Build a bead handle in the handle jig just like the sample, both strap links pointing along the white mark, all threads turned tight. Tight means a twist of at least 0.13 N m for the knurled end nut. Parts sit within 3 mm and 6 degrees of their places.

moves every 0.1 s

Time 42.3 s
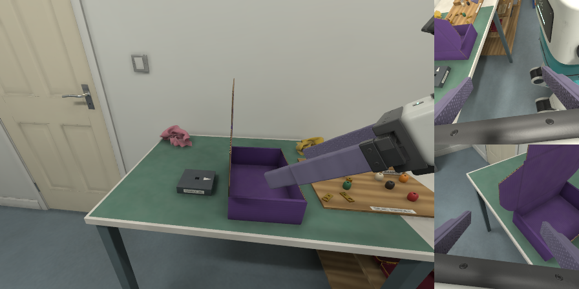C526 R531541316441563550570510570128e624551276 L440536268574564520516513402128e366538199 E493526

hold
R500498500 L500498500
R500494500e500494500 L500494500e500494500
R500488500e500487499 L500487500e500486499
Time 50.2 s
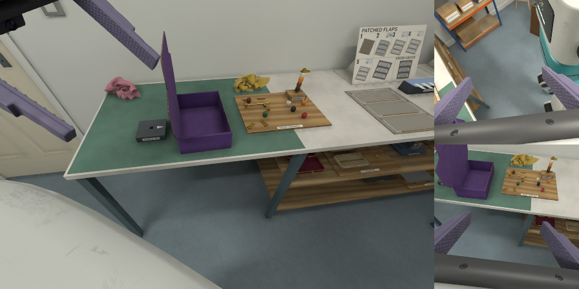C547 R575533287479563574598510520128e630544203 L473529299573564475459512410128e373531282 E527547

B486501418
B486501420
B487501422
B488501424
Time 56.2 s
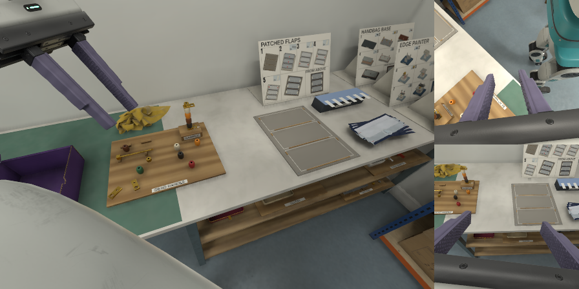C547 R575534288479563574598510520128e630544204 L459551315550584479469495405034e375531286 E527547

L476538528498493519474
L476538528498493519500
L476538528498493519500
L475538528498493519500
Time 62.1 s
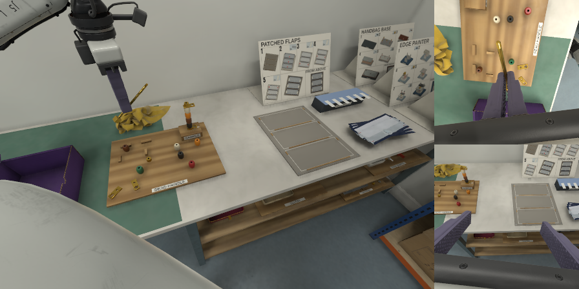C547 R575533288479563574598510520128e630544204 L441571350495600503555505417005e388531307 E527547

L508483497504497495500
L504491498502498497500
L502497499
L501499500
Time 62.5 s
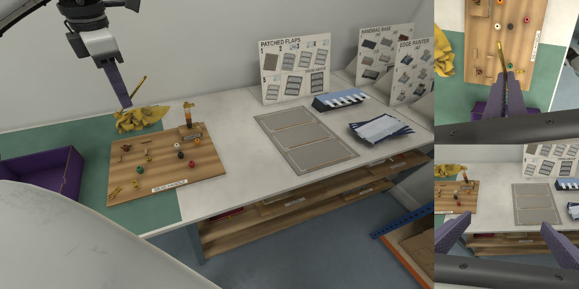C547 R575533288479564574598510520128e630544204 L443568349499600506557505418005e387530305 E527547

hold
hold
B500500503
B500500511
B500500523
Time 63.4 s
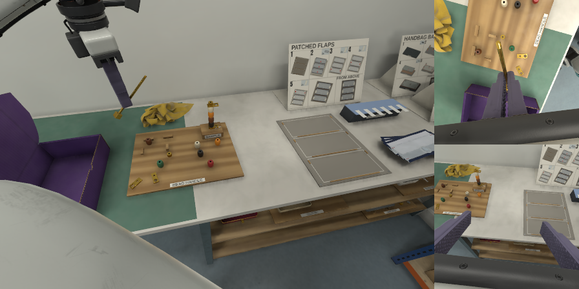C547 R575533288479564574598510520128e630544204 L442568349499600506557505418005e387530305 E527547

R499500500 B500500570
L499500499 B500500573
B500500575
B500500575
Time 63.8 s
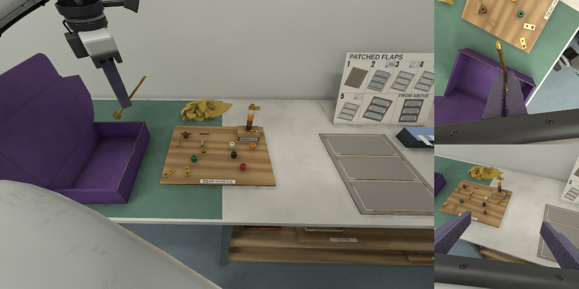C547 R574533288479564574598510520128e630544204 L442568349499600506557505418005e387530305 E527547

B500500573
B500500568
B500500562
L500500500500500501500 B500500554
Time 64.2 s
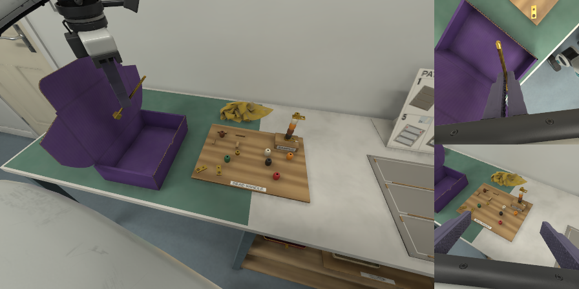C547 R574533288479564574598510520128e630544204 L442568349499600506557505418005e387530305 E527547

B500500544
L501500500 B500500533
R501500499 L502499500 B500500521
B500500509
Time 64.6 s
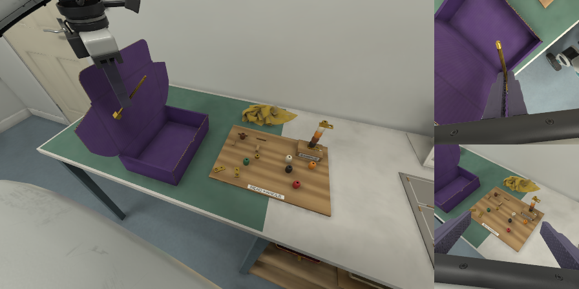C547 R574533288479564574598509520128e630544204 L442568349498600506557506418005e387530305 E527547

R501500499 L501499501
L501500501
hold
hold
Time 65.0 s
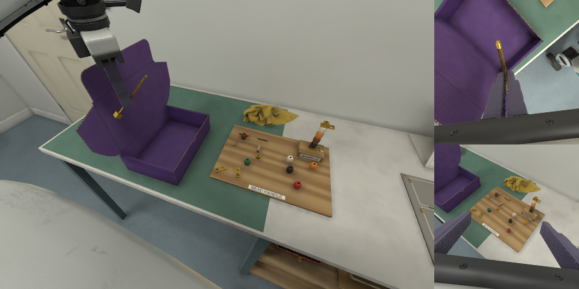C547 R575533288479563574598510520128e630544204 L443568349498600506557506418005e388530306 E527547

hold
L502495501
L504488502501499499500
L507477504502499498500
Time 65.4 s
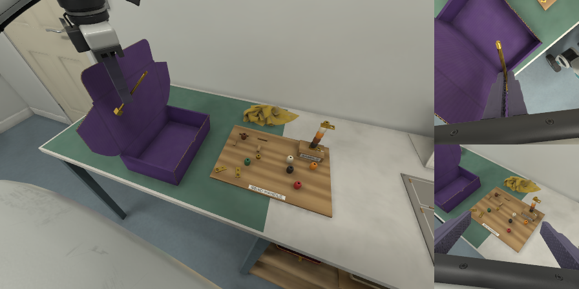C547 R575533288479564574598510520128e630544204 L444564350499600507558506419005e388530307 E527547

L510467505503498498500e509486507
L514458507504498497500e511474506
L515453508504498496500e512469504
L512453509504497496500e511469501
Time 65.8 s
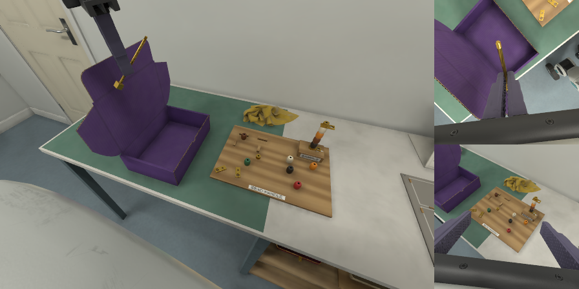C547 R575534288479563574598510520128e630544204 L450545353504599512561507421005e393520309 E527547

L506458510505497496500e509472498
L494467513505498496500e502481494
L480478515505498496500e494494492
L467488518505497496500e487505490
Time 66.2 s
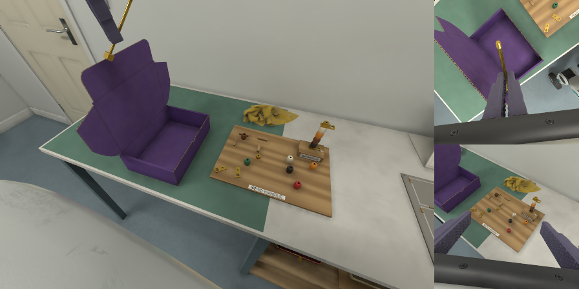C547 R575534288479563574598510520128e630544204 L445532359509598519564509424005e394512307 E527547

L457496520505497496500e484511489
L453499520504498496500
L453501520504498497500
L457506519505497497500
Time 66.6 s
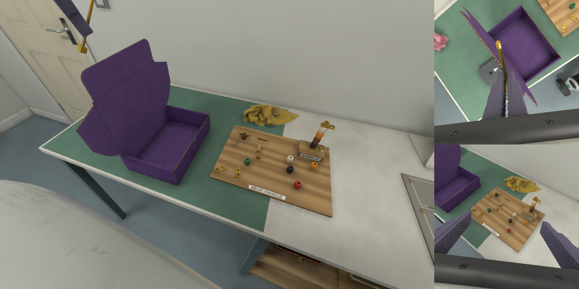C547 R575533288479563574598510520128e630544204 L424532368515596525567509427005e388517303 E527547

L463513518505497497500
L471524517505497497500
L480535516505497497500
L487543514505497496500
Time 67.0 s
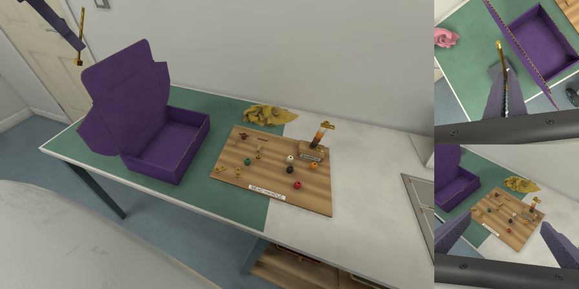C547 R575533288479563574598510520128e630544204 L413544375518593533571511430005e382526298 E527547

L490547513504498496500
L491549512504498496500
L492549512505497496500
L492549512505497496500
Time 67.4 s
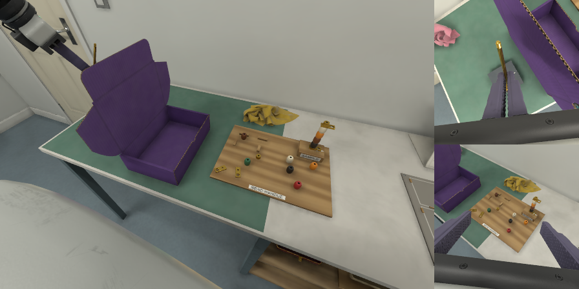C547 R575533288479564574598510520128e630544204 L409566381522589540574511434005e376537289 E527547

L492549512504498495500e493517483
L492549513504498495500e495515486
L491549514505497496500e496513488
L492549513505497496500
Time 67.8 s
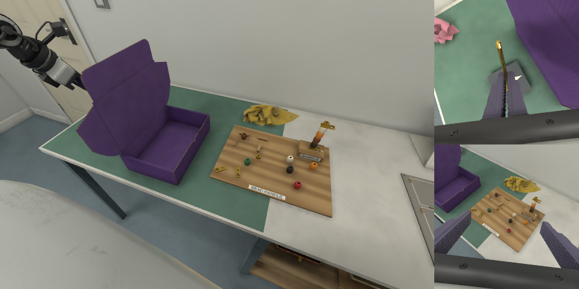C547 R575533288479564574598510520128e630544204 L405588386526585546577510437005e373543283 E527547

L492548512505497496500
L492546511506497495500
L494542511507497494500
L496534508507496493500
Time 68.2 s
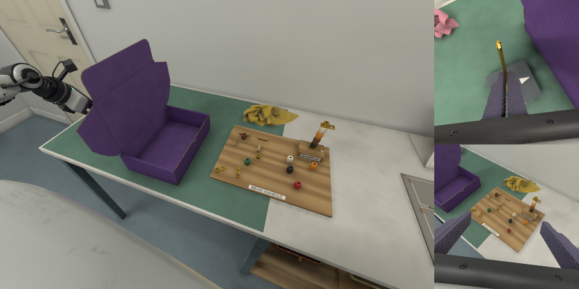C547 R575533288479564574598510520128e630544204 L402608391530578554581509442005e373545280 E527547

L498526506507496494500e499500498
L499516503505496495500e499498499
L500507501503497497500e499497499
L500502501502499499500e499496498
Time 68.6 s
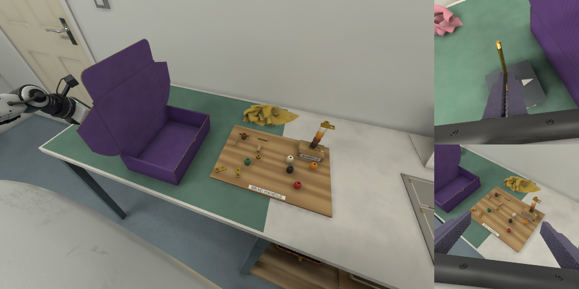C547 R575533288479563574598509520128e630544204 L402614392532572561584508446005e372544279 E527547

L500501501
hold
hold
hold
L502503500
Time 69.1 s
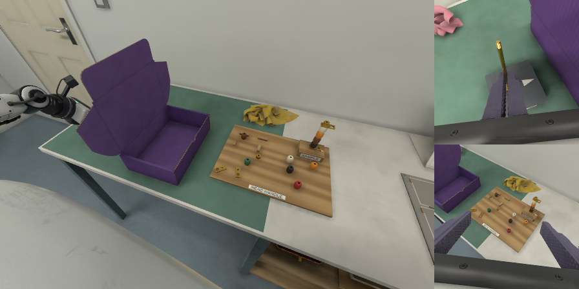C547 R575533288479563574598510520128e630544204 L402614392532572561584508446005e372543280 E527547

L504507501
L504511501
L504512501500501499500e503495509
L502509501e502493506
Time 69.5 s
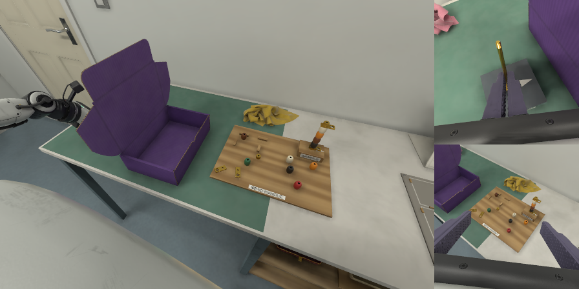C547 R575533288479564574598510520128e630544204 L404619393533572561583508445005e373542282 E527547

L500505500
L501503500
L502501501
L504501502
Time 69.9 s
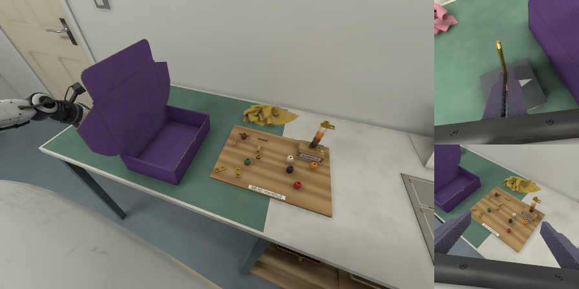C547 R575533288479563574598510520128e630544204 L404620393533572561583508445005e373541284 E527547

L505502502
L504502502500499500500e501496504
L503500501500498500500e500495502
L502500501500494500500
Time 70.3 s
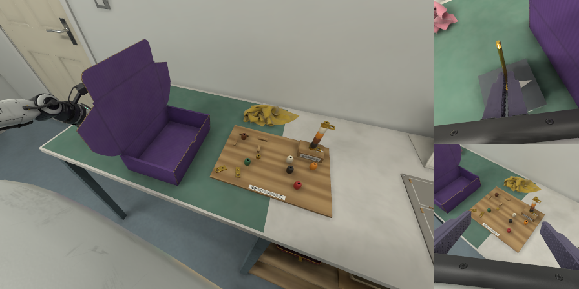C547 R575534288479563574598509520128e630544204 L405621394531573562585508448005e374540285 E527547

L502500501501491499500
L502499501501494499500
L503499501500500499500
L503499500499508499500
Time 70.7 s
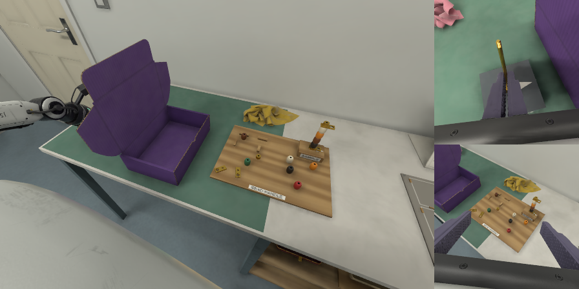C547 R575534288479564574598509520128e630544204 L405621394528572563587509452005e374539284 E527547

L503499499500514499500
L502500499501513498500
L502499499502508496500
L501499499503502494500
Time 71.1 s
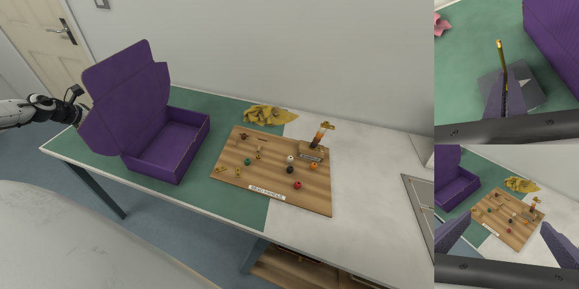C547 R575533288479563574598510520128e630544204 L405621393540570560580506440005e375540286 E527547

L500499499503497492500e498499498
L499499499502495492500
L498500499502495494500
L499500499501497496500e498499499
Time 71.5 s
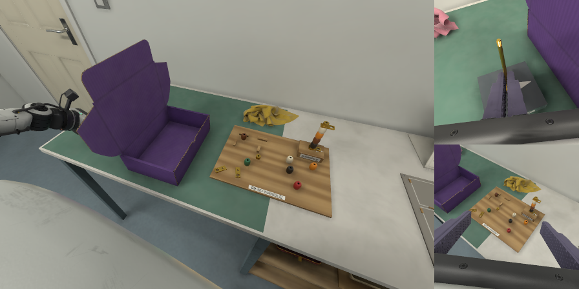C547 R575534288479563574598509520128e630544204 L404621393541563566584501446004e374540284 E527547

L500500499
L500501499
L500502499
hold
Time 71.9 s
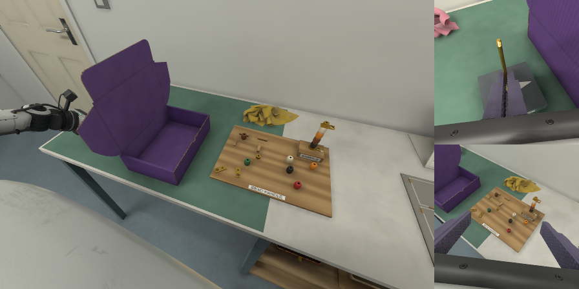C547 R575534288479563574598510520128e630544204 L404621393542563566584500446004e374540285 E527547

hold
hold
L500502499
L500503499
L500504499
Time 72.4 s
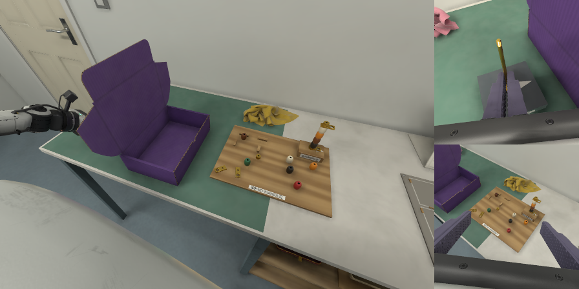C547 R575534288479563574598510520128e630544204 L404622393542563566584500446004e374540285 E527547

L500505499499500500517
hold
hold
hold
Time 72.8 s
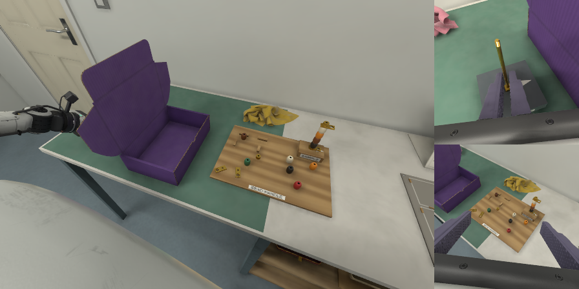C547 R575534288479563574598510520128e630544204 L404623393542563565584500446020e374540285 E527547

hold
hold
hold
hold
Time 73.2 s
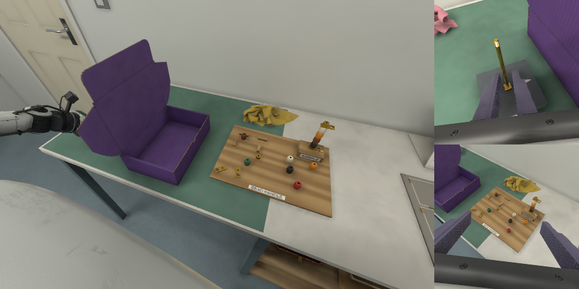C547 R575534288479564574598510520128e630544204 L404623393542563565584500446021e374540285 E527547

hold
hold
hold
hold
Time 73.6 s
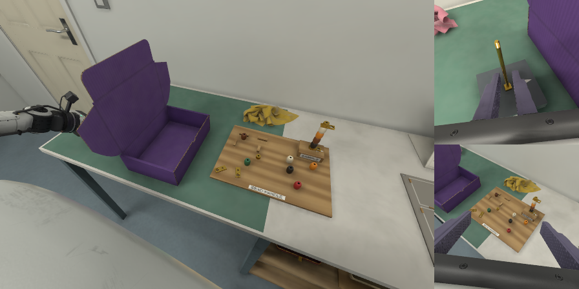C547 R575534288479563574598510520128e630544204 L404623393542563565584500446021e374540285 E527547

hold
hold
hold
hold
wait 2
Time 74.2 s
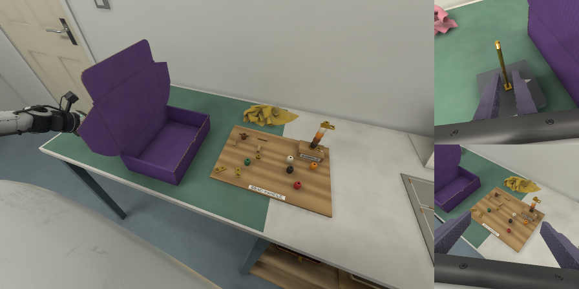C547 R575534288479563574598510520128e630544204 L404623393542563565584500446021e374540285 E527547

L501494500
L501486500
L500475500
L500463500500500500532
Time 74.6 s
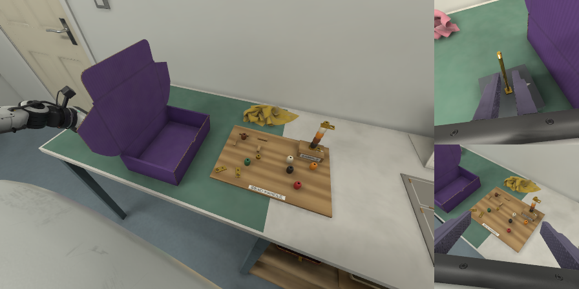C547 R575534288479564574598510520128e630544204 L404617393542563565584500446021e373539282 E527547

L500453500
L500448500500501500500
L501446500500502501500
L502446501499503501500
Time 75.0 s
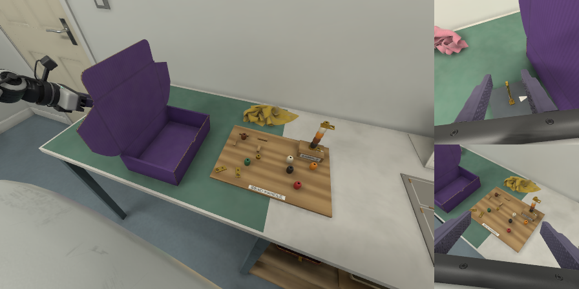C547 R575534288479563574598510520128e630544204 L404595393542563565583501445053e371535276 E527547

L503446501498505502500e500500501
L503446502498506503500
L504446502499506503500
L504447501499507504500
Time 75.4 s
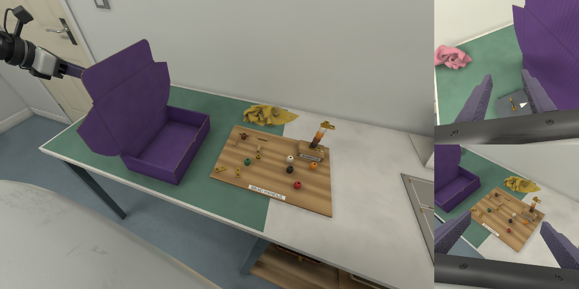C547 R575533288479563574598509520128e630544204 L405571393544567560579503438053e371535278 E527547

L504447502498507504500
L505448502498507504500
L509451500498507504500
L513456497498507504500
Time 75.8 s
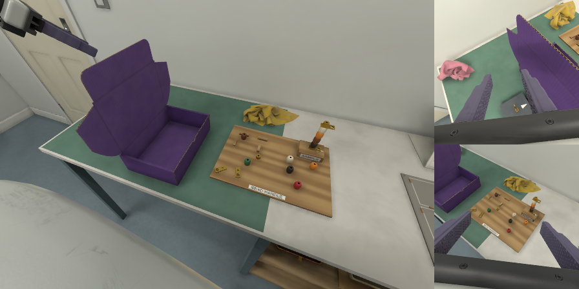C547 R575533288479563574598509520128e630544204 L408548394546571553571505430053e377534291 E527547

L523468493498507504500
L533480489498507504500
L542490484498506504500
L549498480498507503500
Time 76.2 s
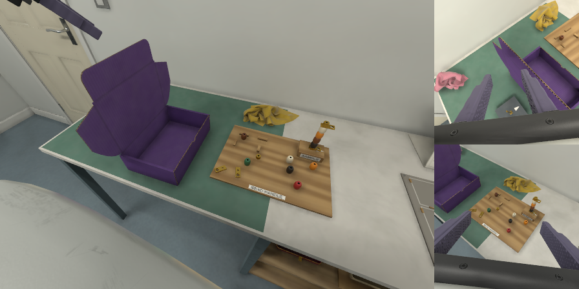C547 R575534288479564574598509520128e630544204 L421537389547575546564507423053e382532299 E527547

L551502479498507503500
L551503479498507503500e505497505
L549508480498507503500e505496506
L545515480498507503500
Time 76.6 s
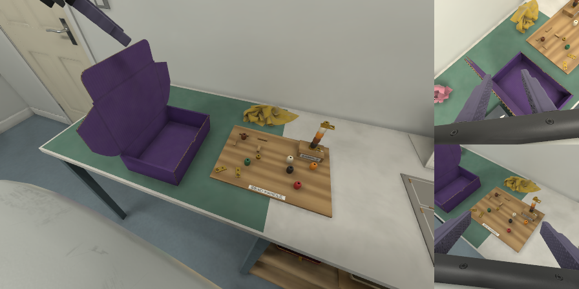C547 R575534288479564574598510520128e630544204 L443539380547579539555508417053e383532301 E527547

L541525482498507504500
L538532483498508504500
L537536483498508503500
L536538483497507503500
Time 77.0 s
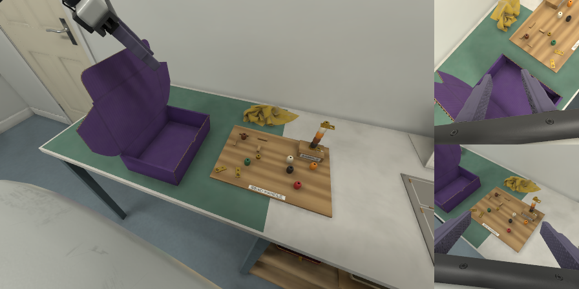C547 R575534288479564574598510520128e630544204 L461552372546583532545509411053e385533303 E527547

L536539484497507503500
L535539484498507503500
L535539483498507503500
L535539483498507503500
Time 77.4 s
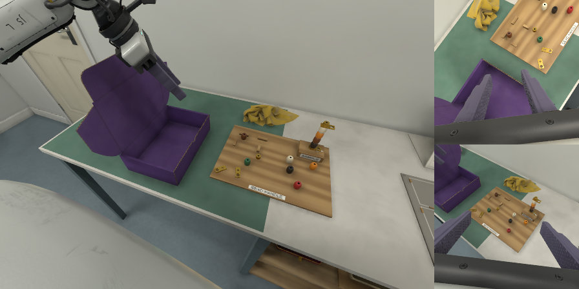C547 R575534288479564574598509520128e630544204 L476570365544587524536508407053e389536307 E527547

L535538484498507503500
L535538484498507504500
L535538484498507504500e521505518
L535539483498507503500e523508517
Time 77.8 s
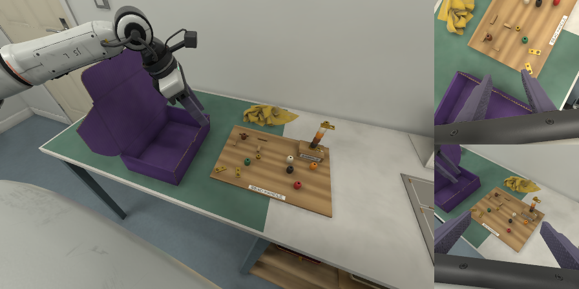C547 R575534288479564574598509520128e630544204 L492587358541590517525507403053e397539315 E527547

L535538484499506503500e526513517
L535539484499506504500e530512518
L535538484498507503500e531513516
L534538484498507503500
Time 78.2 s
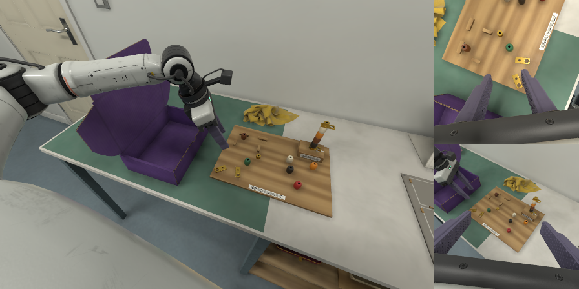C547 R575534288479564574598510520128e630544204 L508604351537592510515505401053e410544323 E527547

L531538485498507504500
L527536487498508505500
L519531490498509505500
L511526493498509504500
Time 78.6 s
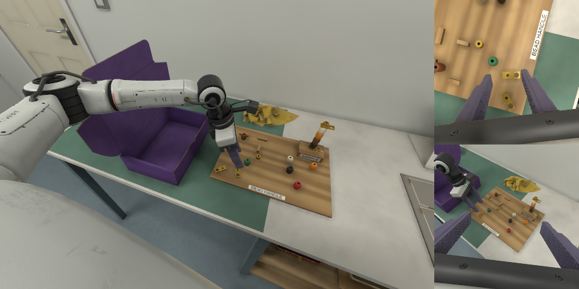C547 R575534288479564574598510520128e630544204 L519620345531595503502502400053e425551327 E527547

L505517496498507503500
L501510498499505502500
L499504500500503501500
hold
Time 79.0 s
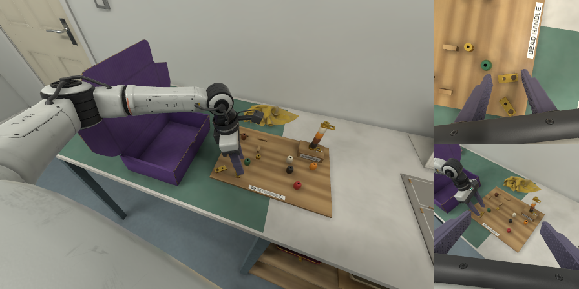C547 R575534288479564574598509520128e630544204 L520626344528596498494500400053e429553328 E527547

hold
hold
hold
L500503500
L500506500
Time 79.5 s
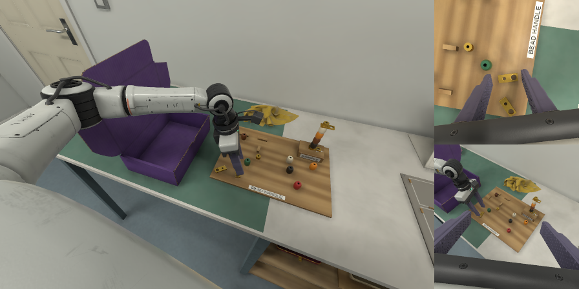C547 R575534288479563574598510520128e630544204 L520626344528596498493500400053e429553328 E527547

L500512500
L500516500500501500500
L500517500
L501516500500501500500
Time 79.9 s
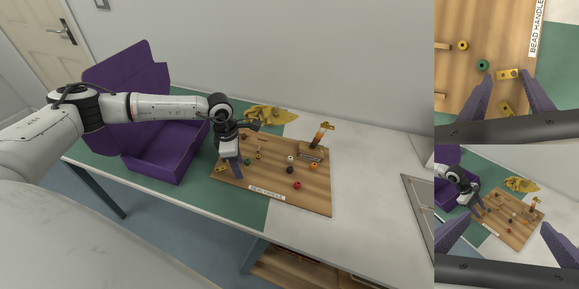C547 R575534288479564574598510520128e630544204 L521633344528596498492500400053e430556327 E527547

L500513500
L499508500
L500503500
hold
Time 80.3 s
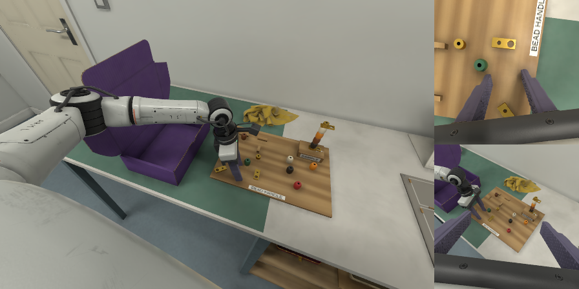C547 R575534288479563574598509520128e630544204 L521636344528596498492500400053e430558327 E527547

hold
hold
hold
L499495497
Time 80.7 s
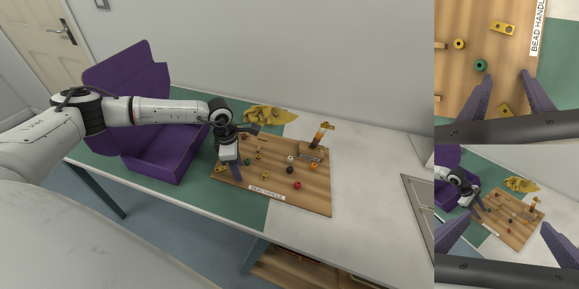C547 R575534288479563574598510520128e630544204 L520636344528596498492500400053e430558327 E527547

L499488494500501500500
L501479492500502500500
L506477490500504499500
L519484493499509498500
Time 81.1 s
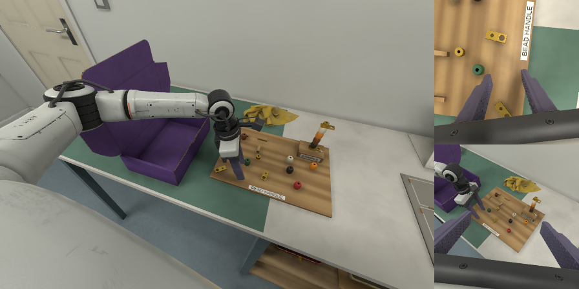C547 R575534288479563574598510520128e630544204 L522627340529596496487500401053e429555328 E527547

L531493497499515498500
L538499500499518498500
L539502501499517497500
L532506501499514497500
